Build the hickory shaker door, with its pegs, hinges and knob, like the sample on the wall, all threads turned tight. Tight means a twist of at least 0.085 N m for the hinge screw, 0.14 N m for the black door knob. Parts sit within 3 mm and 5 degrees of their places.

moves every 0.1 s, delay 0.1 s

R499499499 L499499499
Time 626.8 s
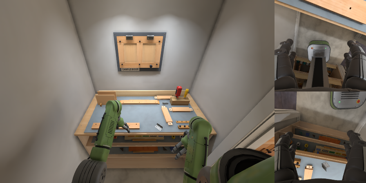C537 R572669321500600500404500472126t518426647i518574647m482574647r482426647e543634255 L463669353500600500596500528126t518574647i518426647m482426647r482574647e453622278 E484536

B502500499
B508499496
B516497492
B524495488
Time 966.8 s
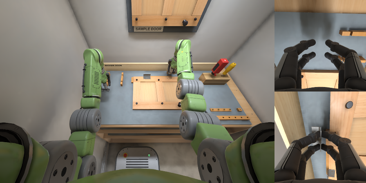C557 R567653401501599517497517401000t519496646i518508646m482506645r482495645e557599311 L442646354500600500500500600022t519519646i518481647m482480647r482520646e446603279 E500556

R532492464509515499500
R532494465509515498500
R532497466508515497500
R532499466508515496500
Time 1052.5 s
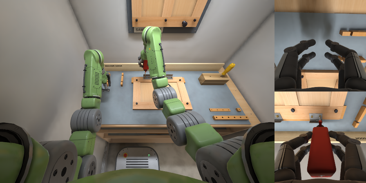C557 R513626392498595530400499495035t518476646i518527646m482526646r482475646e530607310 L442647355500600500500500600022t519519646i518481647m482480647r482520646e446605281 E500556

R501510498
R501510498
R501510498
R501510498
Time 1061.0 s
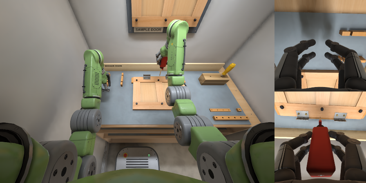C557 R545619391499595530400501493035t518475646i518526646m482526646r482475646e545605310 L442647354500600500500500600022t519519646i518481647m482480647r482520646e446605279 E500556

R539495498500503500500
R524500498
R511506498
R503505499
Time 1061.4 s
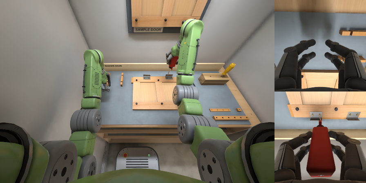C557 R560619391500596529400501497035t518475646i518526646m482526646r482475646e553604310 L442647354500600500500500600022t519519646i518481647m482480647r482520646e445605279 E500556

hold
R499498498
hold
hold
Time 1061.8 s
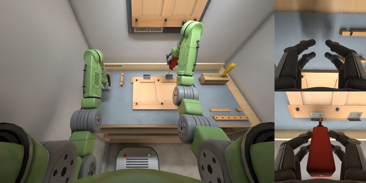C557 R560621391500596529400501497035t518475646i518526646m482526646r482475646e554605310 L442647354500600500500500600022t519519646i518481647m482480647r482520646e446605279 E500556

hold
hold
R499498498i500454475m500455476
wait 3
R499503498
R499507499501501501500
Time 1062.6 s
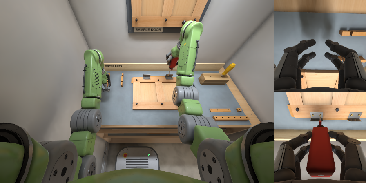C557 R560621391500596530400501497035t518475646i518526646m482526646r482475646e554605310 L442647354500600500500500600022t519519646i518481647m482480647r482520646e446605279 E500556

R499507499
R500505498
R500504498
R500505498
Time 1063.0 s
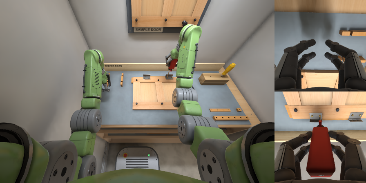C557 R560624392499595530400500498035t518475646i518526646m482526646r482475646e554608309 L442647354500600500500500600022t519519646i518481647m482480647r482520646e446605279 E500556

R500508498
R500510498
R500512499
hold
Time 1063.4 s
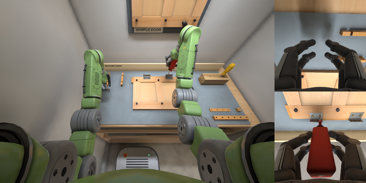C557 R560624392500595532400501498035t518475646i518526646m482526645r482475646e554609310 L442647355500600500500500600022t519519646i518481647m482480647r482520646e446605281 E500556

R500513499
hold
Ri500455476
R501513499
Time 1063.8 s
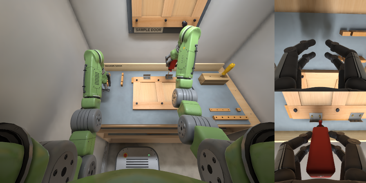C557 R560625393500595531400500497035t518476646i518526645m482526645r482475646e554609310 L442647355500600500500500600022t519519646i518481647m482480647r482520646e446605281 E500556

hold
hold
R500513499
hold
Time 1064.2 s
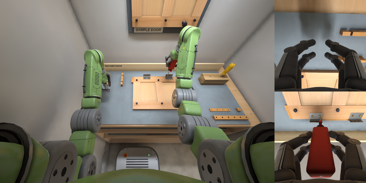C557 R560625393499595531400500497035t518476646i518526645m482526645r482475646e554609310 L442647355500600500500500600022t519519646i518481647m482480647r482520646e446605281 E500556

hold
hold
R500512498
hold
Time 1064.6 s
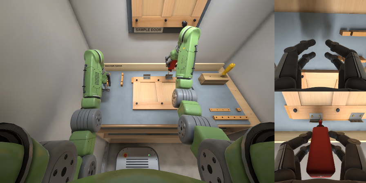C557 R560625393499595531400500498035t518476646i518526645m482526645r482475646e554609310 L442647355500600500500500600022t519519646i518481647m482480647r482520646e446605281 E500556

R501512499
R500512499
hold
R500512499
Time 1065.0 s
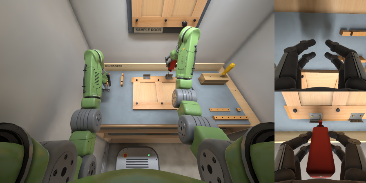C557 R560626393499595531400500498035t518476646i518526645m482526645r482475646e554609310 L442647355500600500500500600022t519519646i518481647m482480647r482520646e446605281 E500556

hold
R501511498
hold
hold
